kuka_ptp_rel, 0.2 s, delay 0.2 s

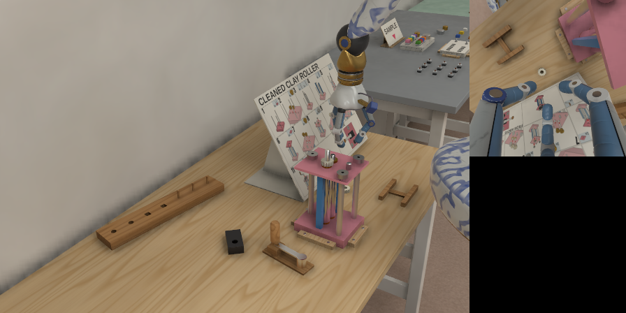R joints -29 31 -3 116 3 34 -35, 426 188 175, -1 1 -100, 52 86 0, 40, tips 0 -28 146, 24 14 146, -24 14 147. Torso joints 584. Base. Camera -532 914 785, 80 -35 -48, -42 -90 -5

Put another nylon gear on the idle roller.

PTP_REL {A1 1.21, A2 6.40, A3 0.54, A4 -1.39, A5 0.01, A6 -5.03, A7 -0.83}
GRIP(40.0)
